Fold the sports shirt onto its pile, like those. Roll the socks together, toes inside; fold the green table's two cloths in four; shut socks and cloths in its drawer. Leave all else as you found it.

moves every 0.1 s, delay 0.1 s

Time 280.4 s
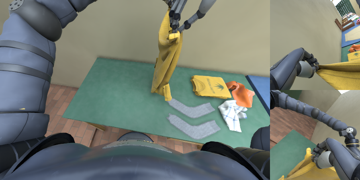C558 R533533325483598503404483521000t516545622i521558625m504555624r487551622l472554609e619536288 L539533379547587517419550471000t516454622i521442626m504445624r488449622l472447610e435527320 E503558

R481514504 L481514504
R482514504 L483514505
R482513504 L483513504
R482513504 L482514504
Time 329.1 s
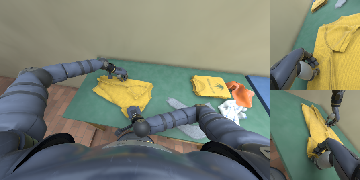C558 R495647292498600505466495594001t516543622i520558625m504558624r488554622l473556609e583609285 L476647366500600500406500466008t515465624i521442625m504442625r488446622l472444609e402570307 E503558

R501496501500501500500
R501486502500502500500r500499500l500499500 Lm500501500r500501500
R500479505500504500500
R501478507499504500500t501514494m500495498
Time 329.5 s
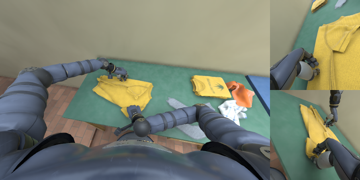C558 R495643292498600505468495595000t516542622i521558625m504558624r488554622l472555609e582609285 L476647366500600500406500466008t515465624i521442625m504442625r488446622l472445609e402570307 E503558

R502481510499504499500
R503483513499504499500
R503485516500504500500e498493509 Ll500501500
R503486518500504500500r500499500e500492509
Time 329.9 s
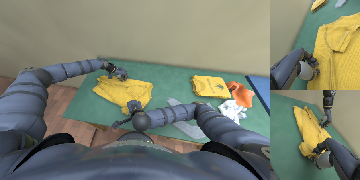C558 R496635297499600504474496597000t516542622i522558625m504557624r488553622l472555609e580607288 L476647366500600500406500466008t515466624i521442625m504442625r488447622l472445609e402570307 E503558

R504487520500505500500e501492508
R505489522499505500500e502492507
R505491524499504500500
R505492525500504500500
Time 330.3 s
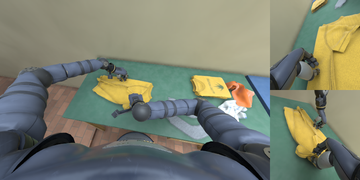C558 R498630306499600503481497598000t516542622i522558625m504557624r488552622l472555609e581604291 L476647366500600500406500466008t516466624i521442625m504442625r488447622l472446609e402570307 E503558

R505493526500504500500
R506494527500504500500
R506496527500504500500
R506498527500504500500l500499500e503492506
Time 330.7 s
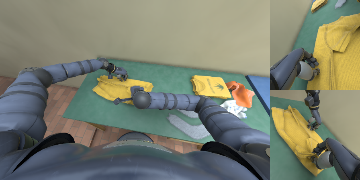C558 R500628317499600503487497599000t516542622i522558625m504557624r488552622l472555609e582601293 L476647366500600500406500466008t516466624i521442625m504442625r488447622l472446609e402570307 E503558

R506499527500505500500e503492506
R505501526500505500500e502494505
R505503525499504500500
R505504524499504500500
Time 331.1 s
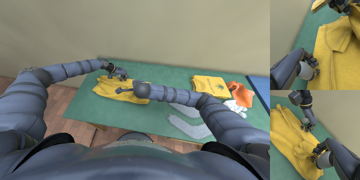C558 R502628328499600502493498600000t516542622i522558625m504557624r488552622l472554609e583598296 L476646366500600500406500466008t515466624i521442625m504442625r488447622l472446609e402570307 E503558

R505506522500504500500
R504508520500504500500
R503510518500504500500
R503512516500504500500
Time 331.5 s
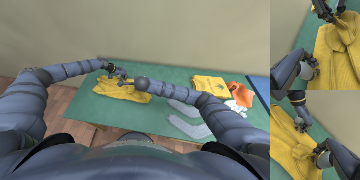C558 R504630338500600501499499600000t516542622i522558625m504557624r488552622l472554609e583597296 L476646366500600500406500466008t515466624i521442625m504442625r488447622l472446609e402570307 E503558

R503514513500505500500
R502515511500505500500
R501517508500504500500
R501521505500504500500e497504497
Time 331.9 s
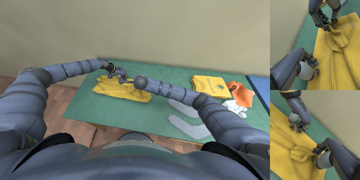C558 R505636343500600501506499600000t516542622i522558625m504557624r488552622l472554609e582599296 L476646366500600500406500466008t515466624i521442625m504442625r488447622l472446609e402570307 E503558

R501518502500503500500
hold
hold
hold
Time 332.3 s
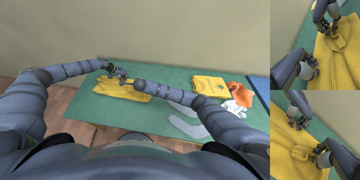C558 R505642344500600500509500600000t516542622i522558625m504557624r488552622l472554609e581600295 L476647366500600500406500466008t515466624i521442625m504442625r488447622l472446609e402570307 E503558

hold
R500500502t501512496m500496499r500501500l500501500
R500500503t500502499i499496498m500499500r500505500l500505500
R500500503t499493502i499502500m500503501r500508500l500507500
R500500503t499490502i500504500m500504500r500508500l500508500
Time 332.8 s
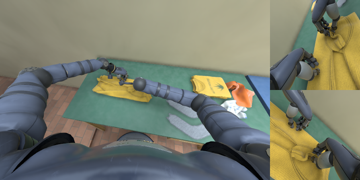C558 R505642345500600500509500600001t516542622i521558625m504557625r488555622l472556609e581600295 L476647366500600500406500466008t516466624i521442625m504442625r488447622l472446609e402570307 E503558

R501500503t499486502i500508500m500508500r500509500l500507500
R501501503t500492501i500504500m500504500r500504500l500505500
R501501503t500492500i500507500m500507500r500508500l500508500
R500500503l500507500
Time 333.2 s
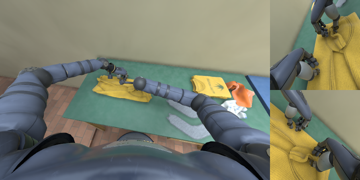C558 R506642346500600500509500600020t515529625i521564625m504564625r488564622l472565609e581600295 L476647366500600500406500466008t516466624i521442625m504442625r488447622l472446609e402570307 E503558

R501500507
R501500511
R501500512
R501500512
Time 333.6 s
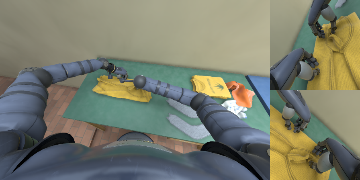C558 R506642349500600500509500600028t515525624i521568625m504568625r488569622l472571609e580599296 L476647366500600500406500466008t516466624i521442625m504442625r488447622l472446609e402570307 E503558

R502501513
R502500513
R501500513
R501500513
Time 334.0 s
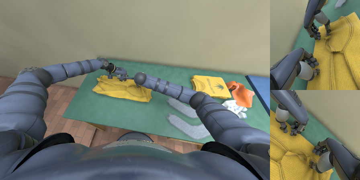C558 R507643355500600500509500600028t515525624i521568625m504568625r488569622l472571609e579598297 L476647366500600500406500466008t516466624i521442625m504442625r488447622l472446609e402570307 E503558

R501501512
R501501512
R501500513
R502499512 L499500500
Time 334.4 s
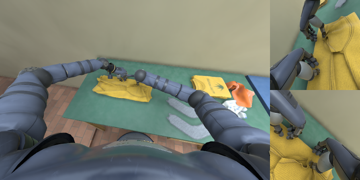C558 R507643360500600500509500600028t515525624i521568625m504568625r488569622l472571609e578597298 L476647366500600500406500466008t515466624i521442625m504442625r488447622l472446609e402570307 E503558

R503494509 L497493500t500502500i500498500m500499500r500497500l500497500
R504487505m500501500e503491506 L496486501t500503500i500496500m500496500r500493500l499493500
R505484503500500500500 L495482501t500507500i500492500m500491501r500489500l500490500
R505484502t500499500i500501500r500501500l500501500 L494481501t500503500i500496500m500494500l500491500e493487499
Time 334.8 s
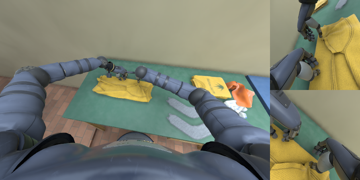C558 R509639363500600500509500600028t515525624i521568625m504569625r488569622l472571609e578595300 L475643366500600500406500466013t515468624i521439625m504440625r488443622l472441609e400568307 E503558

R504484503 L494481501t500507500i500493500m500492500r500490500l500491500
R507485502500499500500 L491482501i500495500m500495500r500493500l501492500
R518488498500494500500 L475486499500499500500
R531490493501489500500 L458490498500498499500
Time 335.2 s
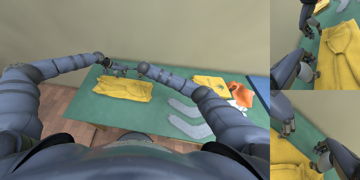C558 R511633364500600500507500600030t514525624i521569625m504569625r488570622l472572609e580592301 L471635367500600500406500466028t515474624i521432625m504431625r488431622l472430609e397564306 E503558

R538492489501487500500 L449492498501498499500l500499500
R538492489501487500500e546488480 L448493497500498499500e475495477
R538492490501486501500 L448492498500498499500e477493477
R538493490501486501500 L448492499500498499500e480496478
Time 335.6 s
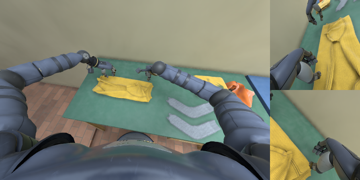C558 R527629360500600502489498599030t514524624i521569625m504569625r488570622l472572609e597589295 L450632366502600501407502463030t515475624i521431625m504431625r488430622l473429609e386562297 E503558

R538493490501487500500 L448493498500498499500e482496479
R538492490501487500500 L448493498500498499500
R538492490501486501500 L448492498501498499500
R538492490501486501500 L448493498
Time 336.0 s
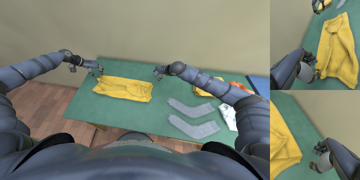C558 R543626356499600504469496595030t514524624i521569625m504569625r488570622l472572609e615582284 L427628365504600501408504460030t515476624i521431625m504431625r488430622l473429609e378560287 E503558

R538493490500486500500 L448492498500498499500
R536493491500488500500 L452493498
R523495494501493500500 L470496499500499500500
L490499500
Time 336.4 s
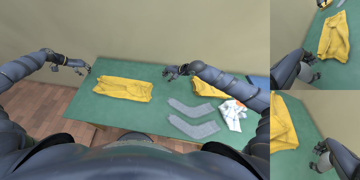C558 R559623352498600505452495587030t514524624i521569625m504569625r488570622l472572609e627574272 L407625364505600502409506458030t515476624i521431625m504431625r488430622l473429609e374560281 E503558

hold
hold
L500500500
R500500500
